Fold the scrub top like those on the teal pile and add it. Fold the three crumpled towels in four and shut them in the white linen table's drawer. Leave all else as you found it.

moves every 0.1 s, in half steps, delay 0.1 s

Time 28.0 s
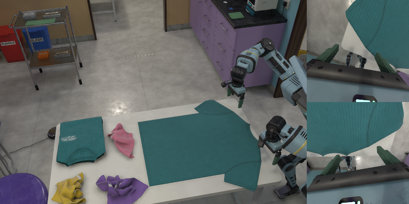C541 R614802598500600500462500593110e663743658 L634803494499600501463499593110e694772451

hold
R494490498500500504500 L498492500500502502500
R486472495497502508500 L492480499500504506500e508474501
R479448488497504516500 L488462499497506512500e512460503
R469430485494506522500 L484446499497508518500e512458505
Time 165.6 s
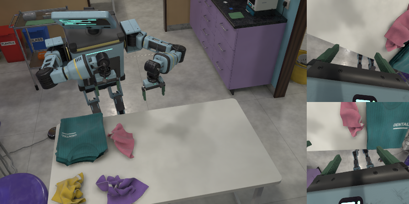C541 R425765585500600500407500463109e355724567 L491785595500600500407499463109e531749661

B523526530
B519521524
B514515517
B508508510
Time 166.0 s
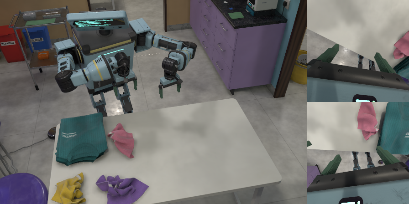C541 R453765584499600500412500453109e381724559 L517785601499600499411499454109e548749669

hold
hold
hold
hold
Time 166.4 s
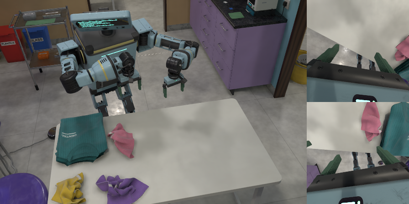C541 R457765584500600500412500452109e385724558 L521785602500600500412499452109e551749670

hold
hold
hold
R499504490500492500500 L492500497500502500500
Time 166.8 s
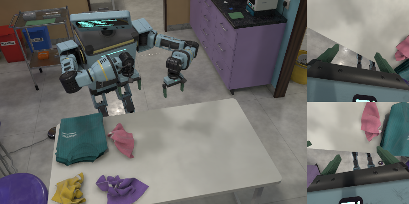C541 R457765584500600500412500452109e385724558 L521785602500600500412500452109e550749670

R498510480500484500494 L487504493500504500494e497492492
R497516466500476500500 L479508490500506500500e495492486
R496518455500468500496 L473506486500508500492
R496522454500464500500 L469508485500510500500
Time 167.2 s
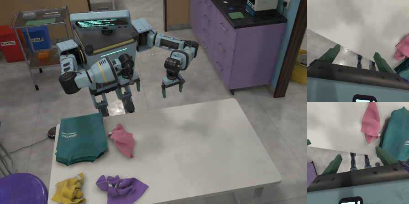C541 R456766580500600500418500443103e384726557 L518785601500600499411500454103e550748668

R496518454500464500495 L471506486500510500495
R496520454500464500500 L471508488500510500500
R496520454500464500495 L469508485500510500495
R496522454500464500500 L469508485500510500500
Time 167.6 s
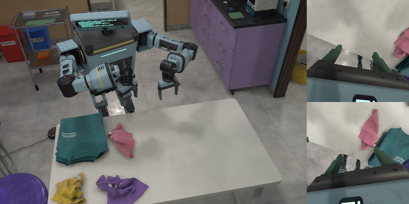C541 R456771570500600500436500423094e381730556 L512787597500600500408500461094e548749663

R496522452500464500496 L471508486500508500496
R496520452498464500500 L471508486500508500500
R496520454498466500495 L469508485500510500495
R496520454500466500500 L469508485500510500500
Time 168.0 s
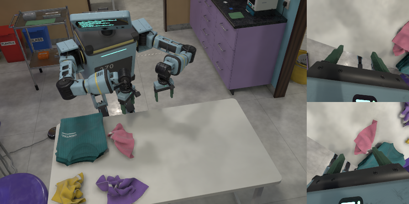C541 R455775560500600500459500409085e379733556 L506789594500600500406500467085e545751658

R496520454500464500495 L469506485500510500495
R498520454500464500500 L471506486500510500500
R498520454500464500495e498502500 L471508486500510500495
R496520454500464500500 L471508488500508500500
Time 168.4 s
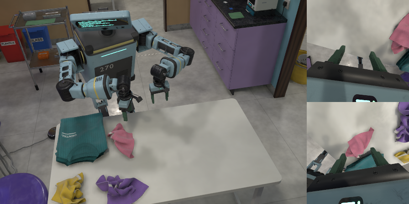C541 R455779551500600500481500402075e379736555 L500790591500600500404500474075e541752653

R496518454498464500496 L469508487500508500496
R495520457498464500500 L469508485500508500500
R497522464500464500500 L469510485500508500500
R500524472498464500500 L469514487
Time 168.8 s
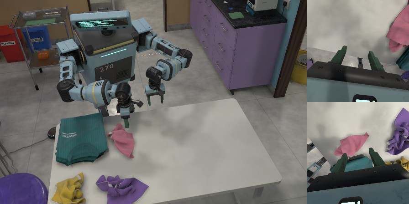C541 R454784540500600500511500401066e379737555 L493792588500600500402500481066e537753648

R503524482496464502495 L469518489498502500495
R503526488496464502500 L469520489e483504485
R501526488498464502500 L469520487
R501524488498464502500 L469520487
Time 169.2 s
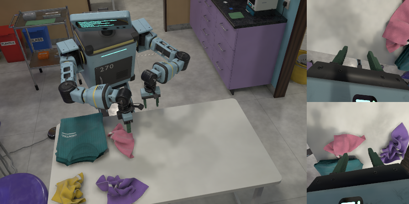C541 R455789535499600498537499407061e380739556 L486796585501600500401500483061e533754644

R503526488498466502495 L469520489500500502495
R503526488496466502500 L469518489
R503526488496464504497 L469518487500500500497
R503524488496464504500 L469520487
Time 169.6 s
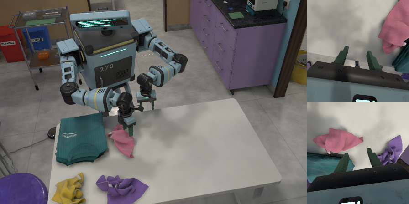C541 R455795533498600496560498420056e382742556 L479800582500600500401500483056e529756640

R503524488498464502500 L469520487
R501526488498464502500e502504500 L469520489
R501526488498466502495 L469520489500500500495
R503524488496466502500 L469520489
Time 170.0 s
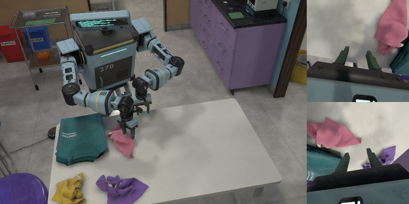C541 R456800530498600494580498440053e383743556 L473804579500600500401500483053e524758636

R503524488496464502500 L469518487
R503526488498464502500 L469518487
R503526488498464502495 L467520487500500500495
R503526488498464502500 L467520489
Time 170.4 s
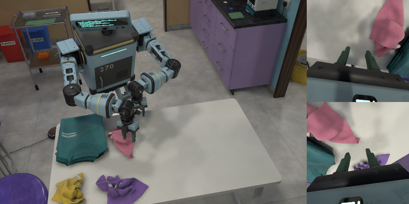C541 R456806528499600491593498463048e384746557 L466808577500600500401500483048e518761632

R503526488496464502500 L469520489
R503526488496466502500 L469520489
R503524488498466502495 L469520487498500500495e475502488
R503524488498464502500 L469518487
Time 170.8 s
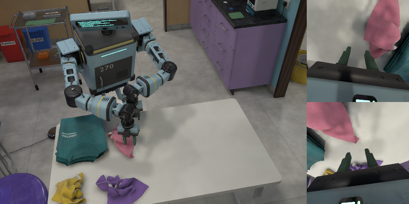C541 R457811526500599489599498485043e385748557 L460812574500600500401500483043e512763629

R503524488496466502500 L471518490
R503520490498472502500 L475516492
R501514492498480502500 L483510493
L492506495
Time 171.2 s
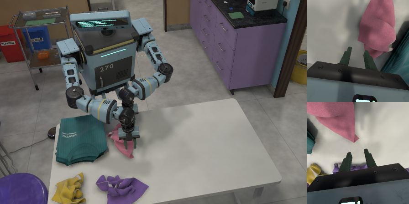C541 R458816523502599487599500513038e386751558 L453817572500600500401500483038e506764627

R500502500500496500503 L496502500500500500503
hold
R500500500500500500496 L500500500500500500497
hold
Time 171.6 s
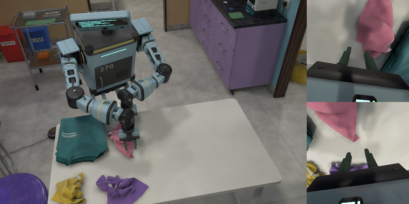C541 R458817522502599487598500518041e386751558 L452817571500600500401500483041e505764626

hold
hold
R502510502500496500500 L500510498
R502522504502492502500 L500522496
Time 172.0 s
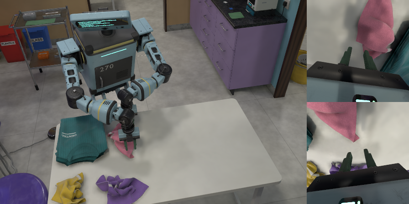C541 R458817522502599486598500518037e386751558 L452817571500600500401500483036e505764626

R502538506504486502500e510512505 L498536494
R503546508506482502503 L499542492500500500503
R501548508506480502500 L499548492
R501548508506480502496 L499550492500500500495
